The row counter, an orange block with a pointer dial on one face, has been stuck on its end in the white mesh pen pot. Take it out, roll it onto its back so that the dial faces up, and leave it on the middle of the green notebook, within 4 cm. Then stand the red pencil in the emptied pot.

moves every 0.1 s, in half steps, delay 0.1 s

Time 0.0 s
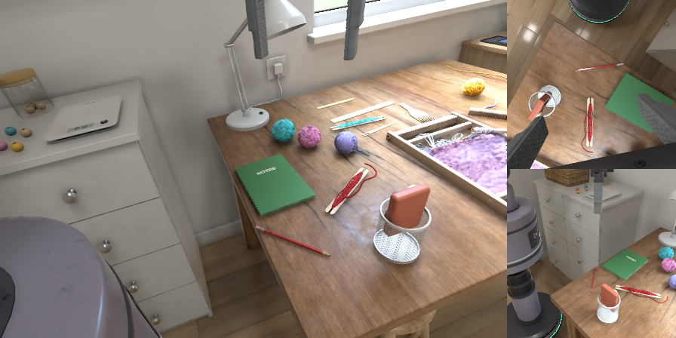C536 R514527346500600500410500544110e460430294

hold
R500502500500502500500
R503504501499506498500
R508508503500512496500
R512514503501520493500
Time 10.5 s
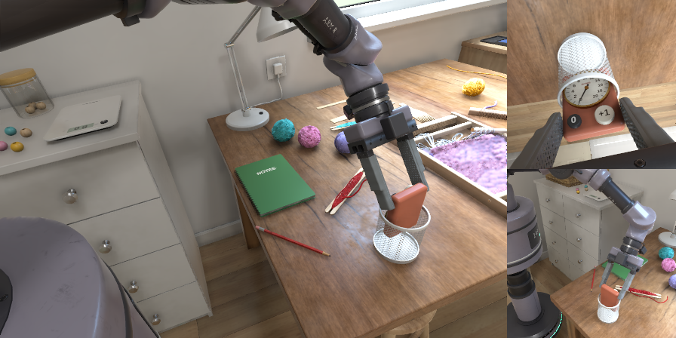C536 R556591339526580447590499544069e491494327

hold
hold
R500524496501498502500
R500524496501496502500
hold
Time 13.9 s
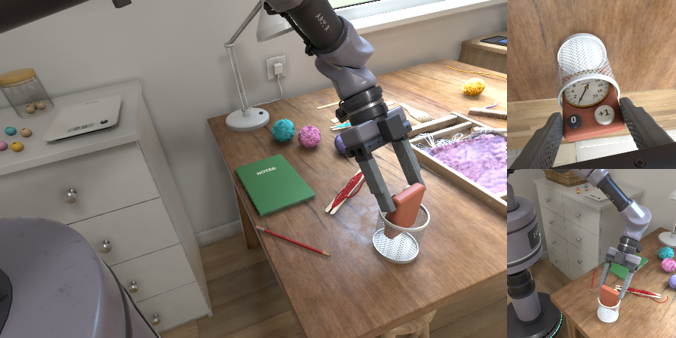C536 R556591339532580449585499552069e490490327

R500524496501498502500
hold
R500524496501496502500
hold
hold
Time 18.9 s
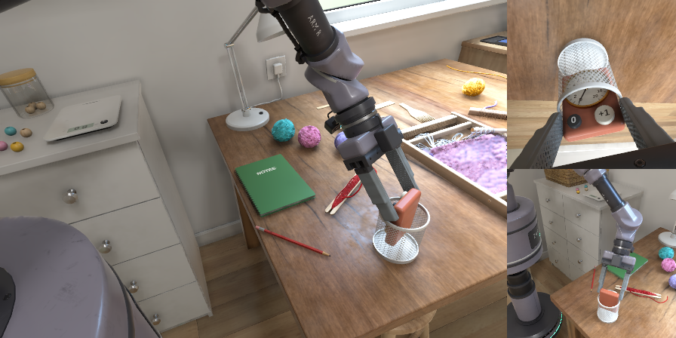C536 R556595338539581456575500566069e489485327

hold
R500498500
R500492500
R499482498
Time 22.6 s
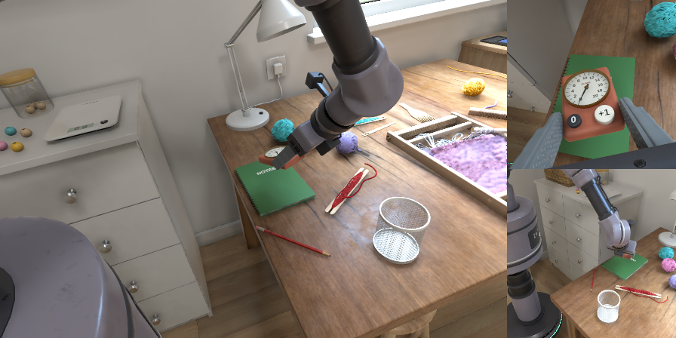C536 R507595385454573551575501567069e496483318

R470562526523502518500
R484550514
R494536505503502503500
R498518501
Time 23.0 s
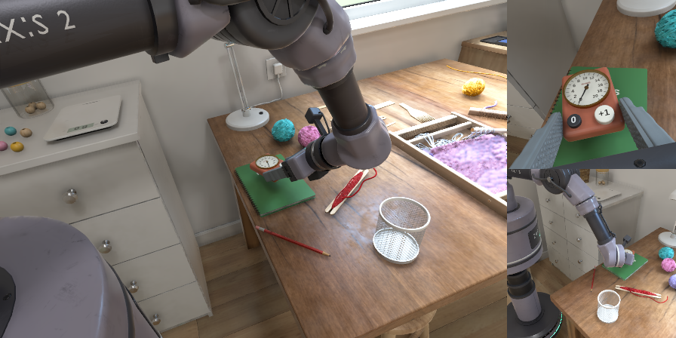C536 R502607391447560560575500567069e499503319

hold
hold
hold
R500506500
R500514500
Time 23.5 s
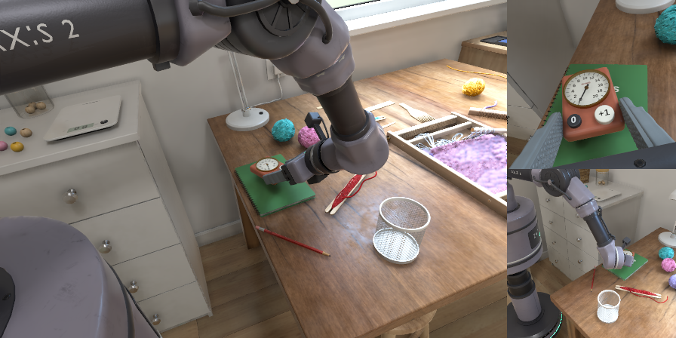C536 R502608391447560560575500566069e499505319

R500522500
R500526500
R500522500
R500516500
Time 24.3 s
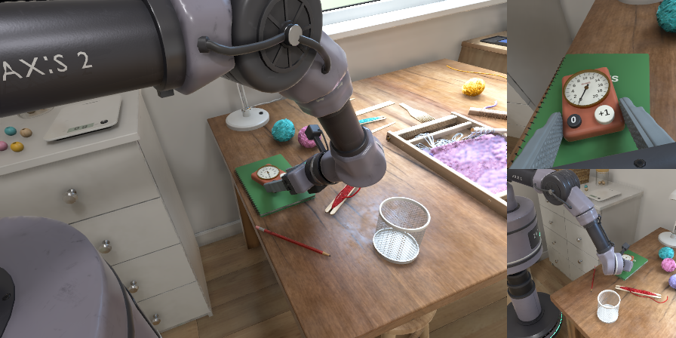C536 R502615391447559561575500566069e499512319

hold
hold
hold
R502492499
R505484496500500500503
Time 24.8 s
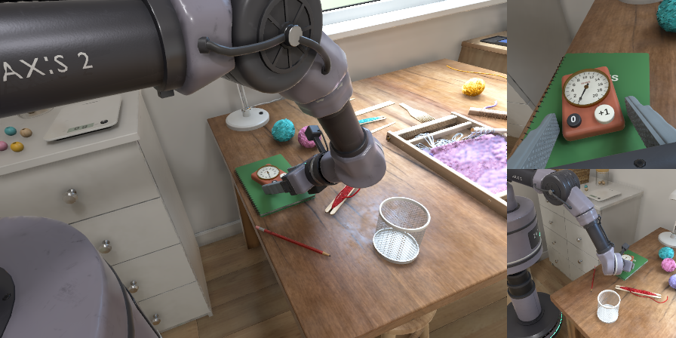C536 R502615391447560560575499566082e499512319

R506470493
R508456488498500501505
R512448477497498497500
R516448462492494493488
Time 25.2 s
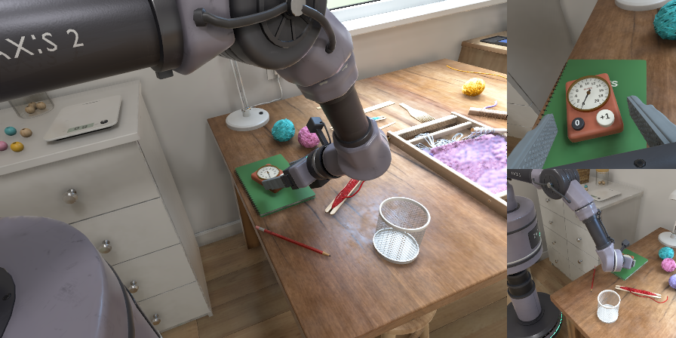C536 R503609389448560560575500566087e500505318

R518468437484488483500
R521492414477484473460
R520504399473480468460
R522510392469478466476
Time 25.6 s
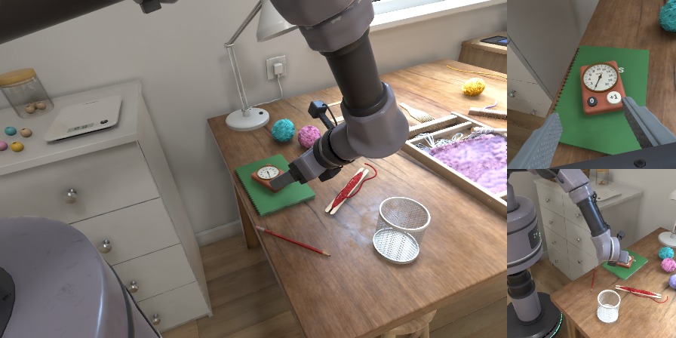C536 R507602376453572550571497571064e500489314

R524512388466478463500
R525514390466478463500
R521520405470480467500
R516530427475484474500
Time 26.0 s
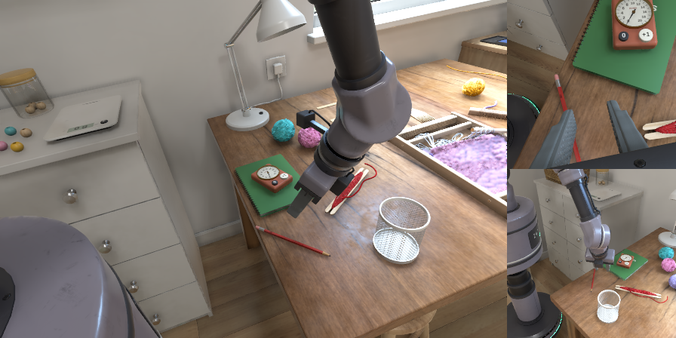C536 R512605352469591526558497581040e498475311

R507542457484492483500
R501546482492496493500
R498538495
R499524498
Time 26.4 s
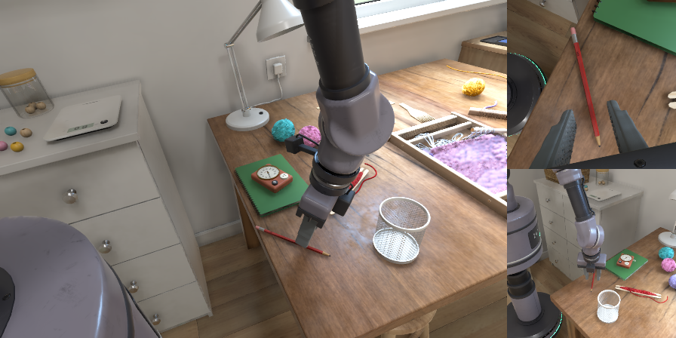C536 R513613341479597514552500585040e498476312

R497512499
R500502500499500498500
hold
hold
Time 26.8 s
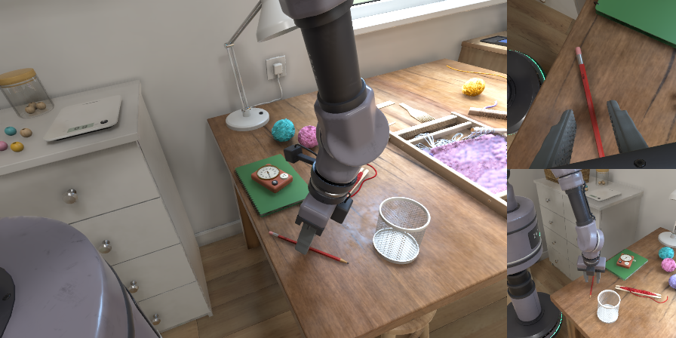C536 R513616341479597513552500586040e498478312

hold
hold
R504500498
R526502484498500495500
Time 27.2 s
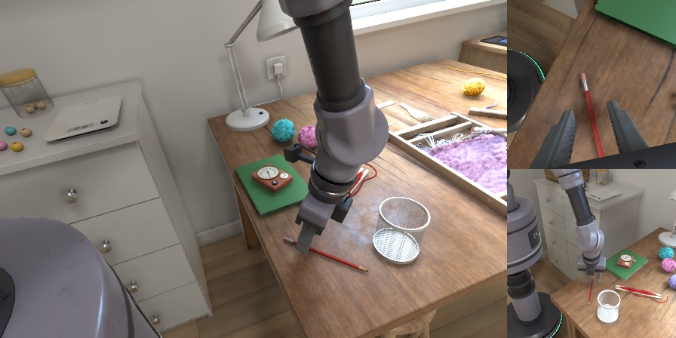C536 R513616341479597513552500586040e498478313

R548502470493500490500
R559502465492500488500
R555502467492500488500
R534500478
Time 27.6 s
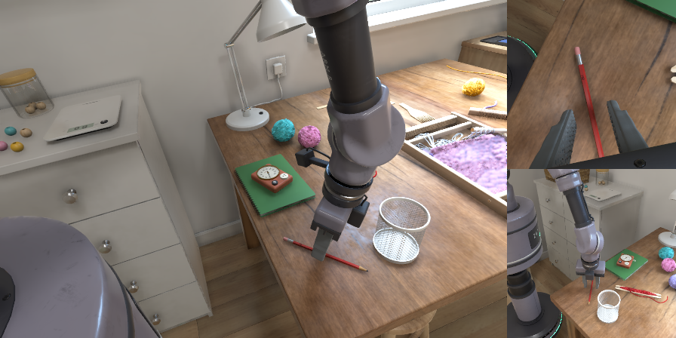C536 R522616336485598509552500586040e500479310

R512500492
hold
hold
R501504497500500500497
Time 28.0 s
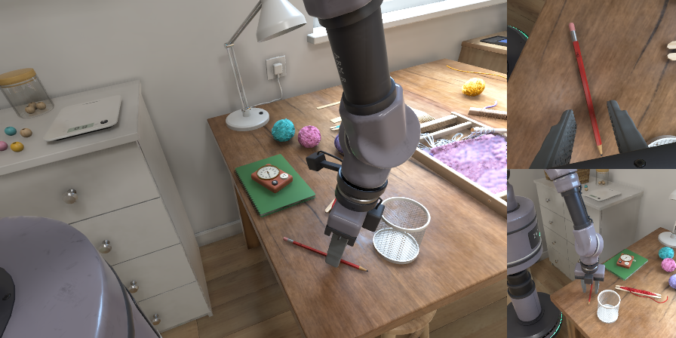C536 R526616333488599507552500586040e501479308

R505510496500500500489
R508520494
R511524495500500500488
R507520497
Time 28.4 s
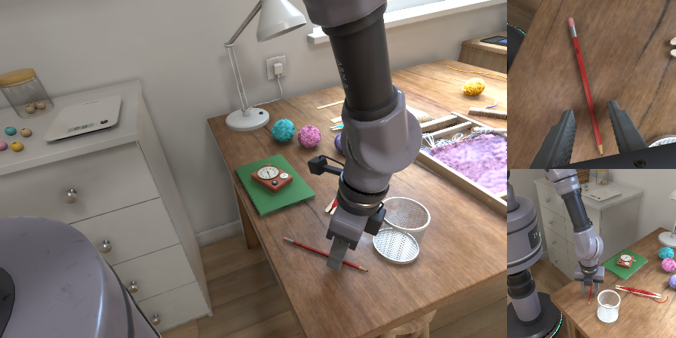C536 R527619332488599507552500586040e502482308

R504512498
R499506498
R499506498499500498472
hold
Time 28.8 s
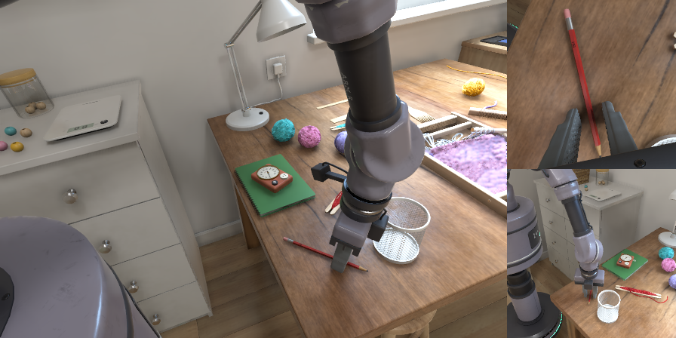C536 R528621332488599507552500586027e503484308

hold
hold
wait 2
R499498498
R499488498
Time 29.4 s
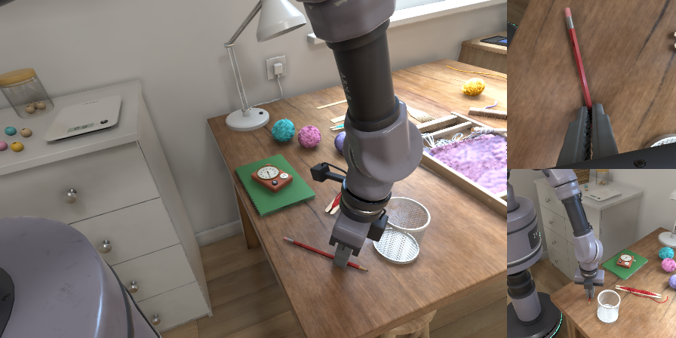C536 R528621331489599507552500586005e503484308

R500470500
R498454501
R498450501
R500454500
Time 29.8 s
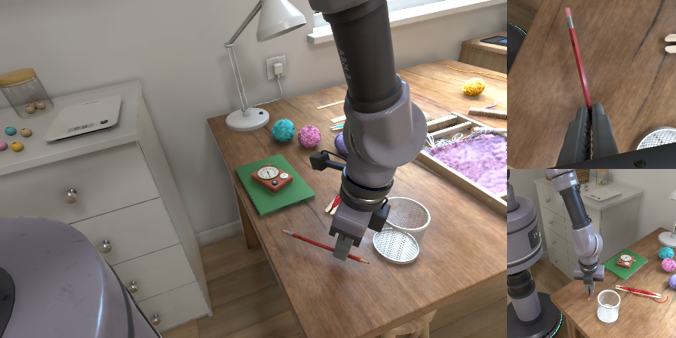C536 R528614331489599507552499586005e501478307

R500466500
R500478500
R500488500
hold
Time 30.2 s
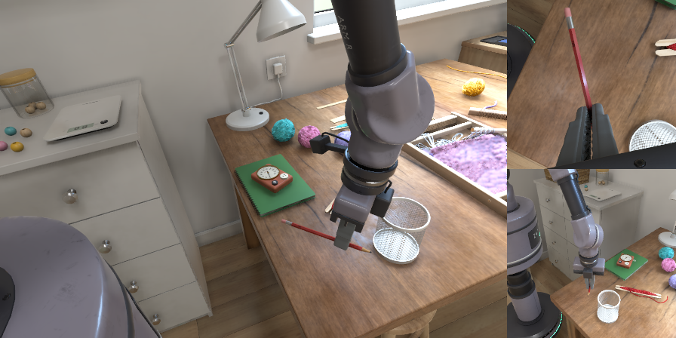C536 R528607331489599507552500586005e499472306

hold
R503494501499500498500
R507484501496500495500
R512470501492502488500
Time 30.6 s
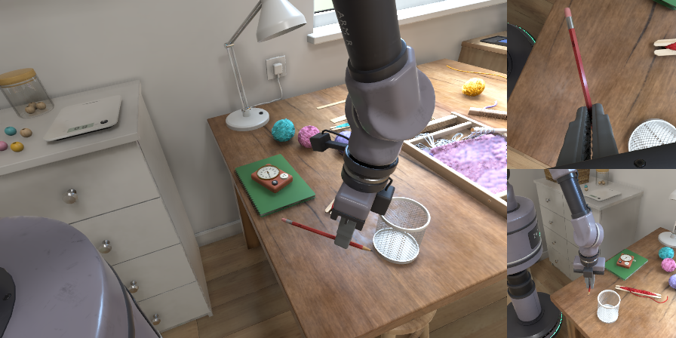C536 R528606331489599506552500586005e499471306

R516456502487502482500
R521442502481502478500
R528428503477504473500
R534420502474504466500
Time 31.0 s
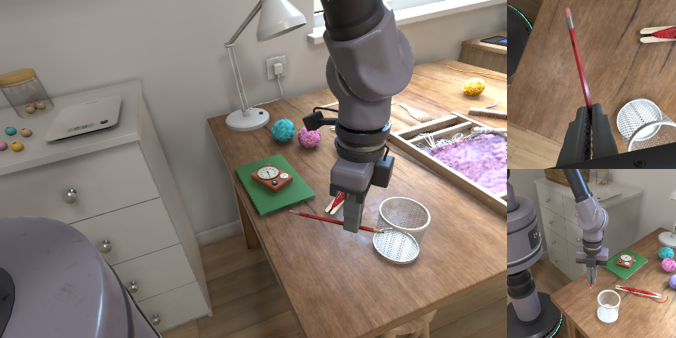C536 R533595332504600496553501585005e493463308

R537416503472504462500
R537420505471504460500
R539426504469506459500
R539434504469506459500
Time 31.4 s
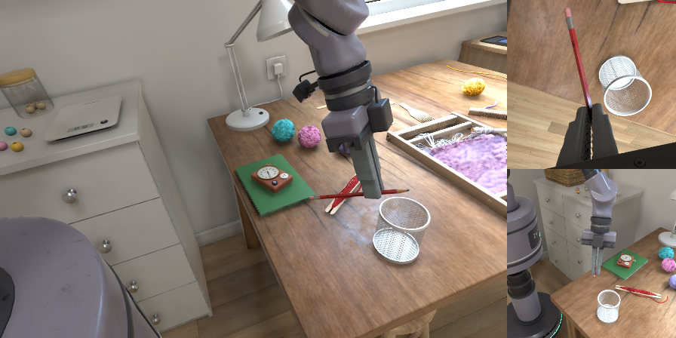C536 R540577332529593476557503582005e482455312

R539442504470504457500
R539450504470504457500
R537458505470504457500
R536468506470504457500
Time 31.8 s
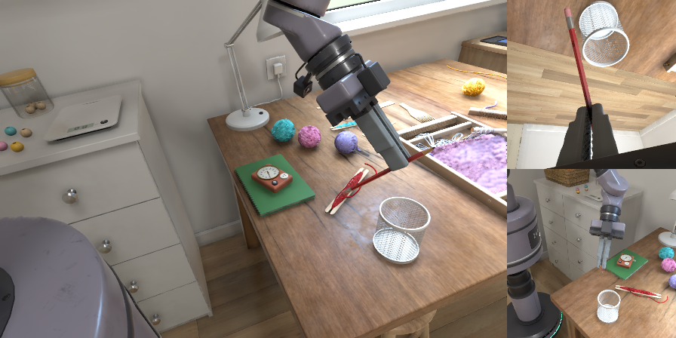C536 R549565333553573456561504579005e477457320

R534478507470504458500
R532486508470504458500
R529492507473504459500
R524498505476502465500
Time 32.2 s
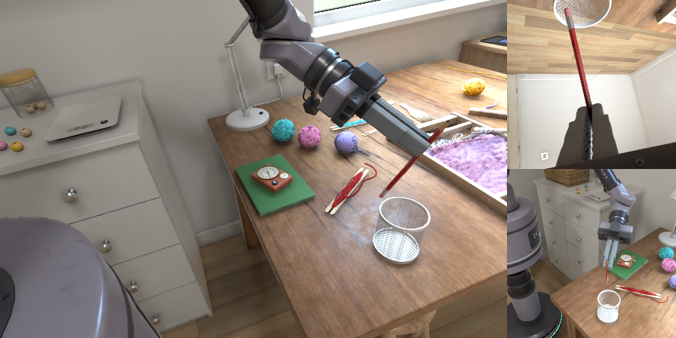C536 R556561334568544441565502576005e477470329

R519500503481502471500
R512502503487502482500
R505502502491500489500
R503500501
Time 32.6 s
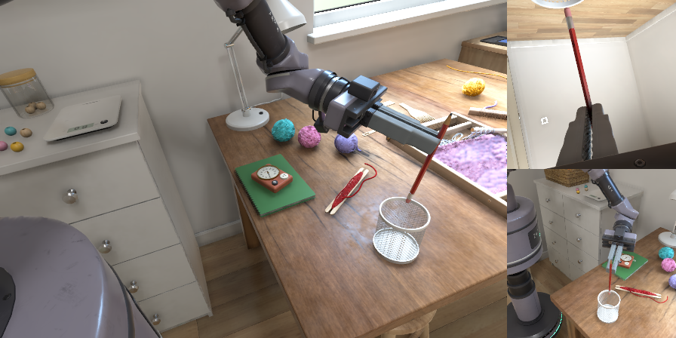C536 R560560335573525436566500575005e479484334

hold
hold
R499506498
R501514497
R502526499
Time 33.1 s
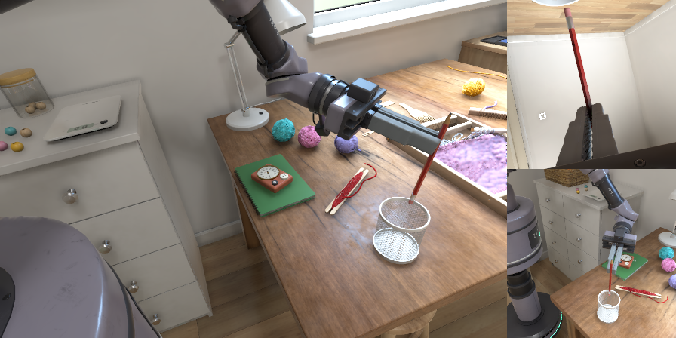C536 R560561335573523436566500575005e479486335

R502536499
R504548498
R505560496
R505570496
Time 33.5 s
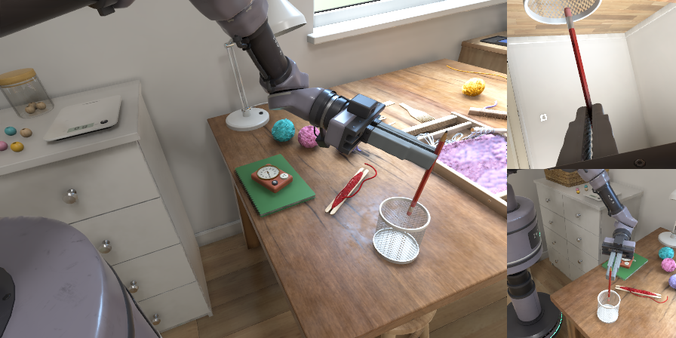C536 R561568334573522435566500575005e480493336

R505572496
R506564495
R508554494
R506540495
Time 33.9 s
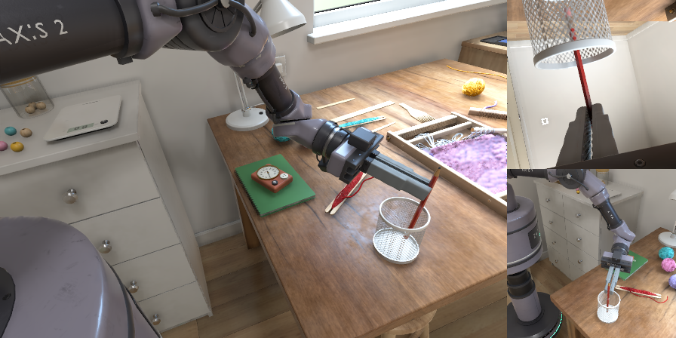C536 R562583333573522435566500575005e482507336

R503528497
R502516499
R502506499500500500519
R500504500
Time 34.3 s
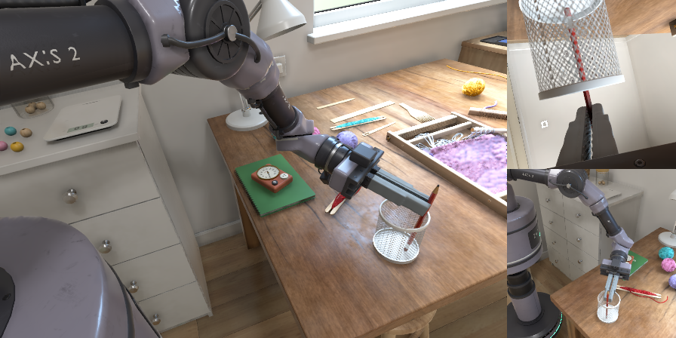C536 R563590333573522436566500575005e482514335

hold
hold
hold
hold
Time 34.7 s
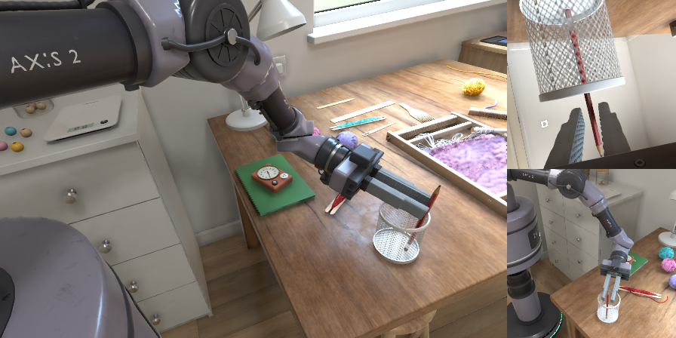C536 R563590333573522435566500575024e482514335

hold
hold
R498496501500500500503
R495490504500500500513
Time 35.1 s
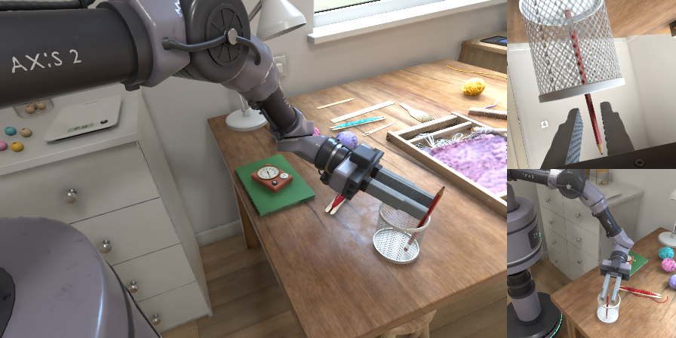C536 R563590333573522435566500575024e482514335

R491482509
R486472513500500500530
R480462518
R474456520500500500524
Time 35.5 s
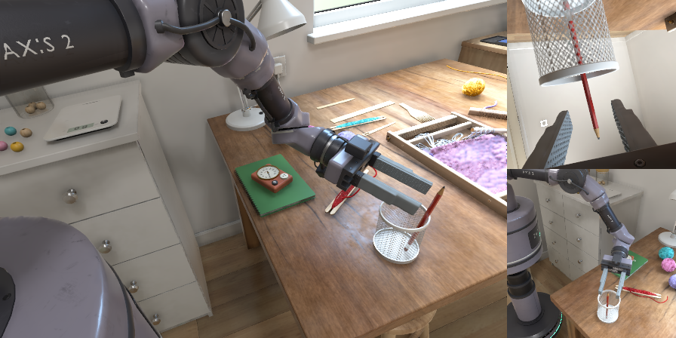C536 R560585335573522436566500575054e481510337

R472450521
R473448523500502500512
R476454520
R481462515500502500504
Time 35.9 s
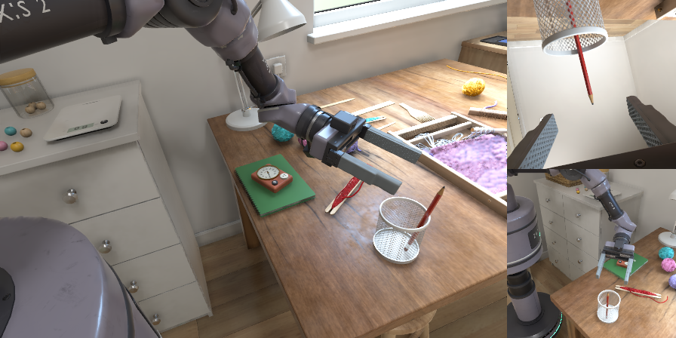C536 R554575340573523436566500575086e477500339

R488474512
R493486508
R496494502
hold
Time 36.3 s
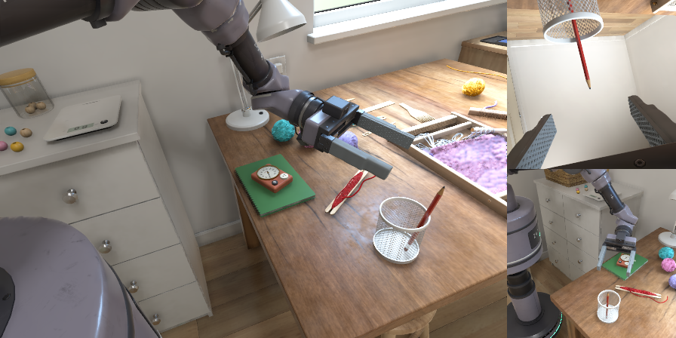C536 R552570342573523436566500575090e474495340

R500500500
hold
hold
hold
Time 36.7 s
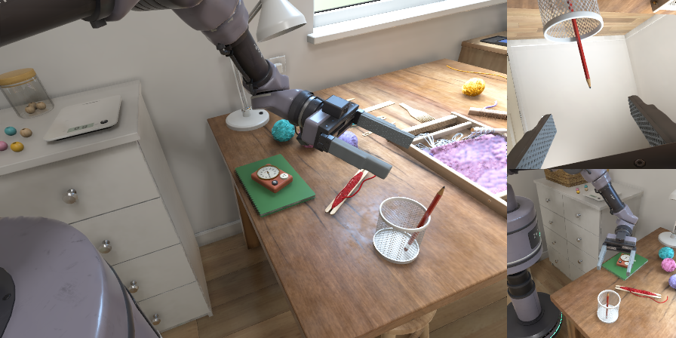C536 R552570342573523436566500575090e474495340

hold
hold
hold
hold
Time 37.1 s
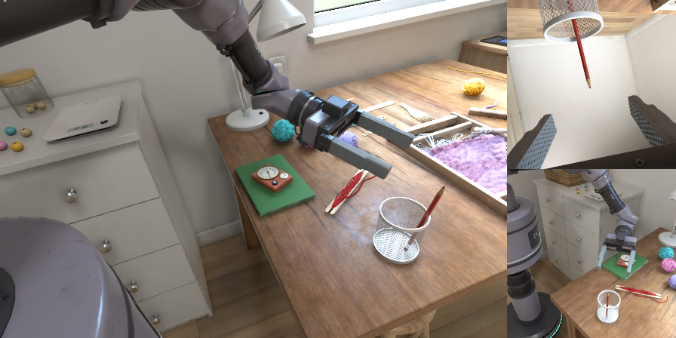C536 R552570342573523436566500575090e474495340

hold
hold
hold
hold
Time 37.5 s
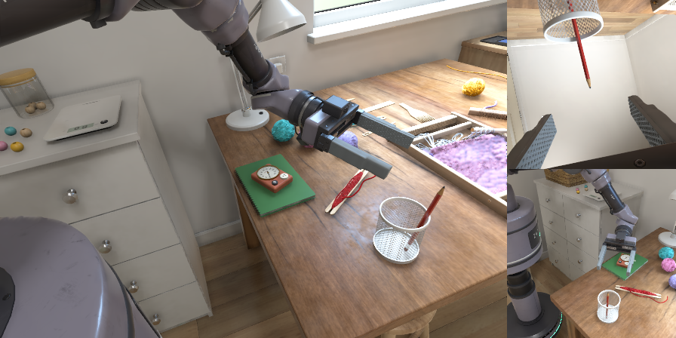C536 R552570342573523436566500575090e474495340

done
